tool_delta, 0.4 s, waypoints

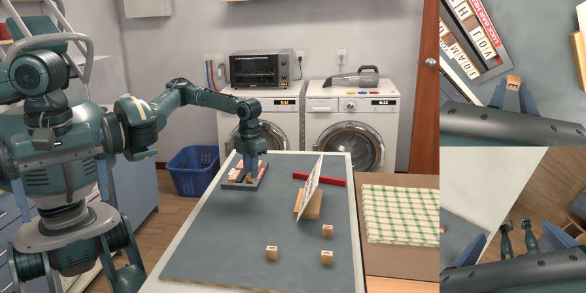R -266 282 584, 0 100 0, -87 0 -50, 110. L 67 511 1197, -1 100 0, 55 0 -83, 25. Base. Camera 1456, -2 33 94, 100 7 0

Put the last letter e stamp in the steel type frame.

R500500499 L514468505500501431494 B500500500
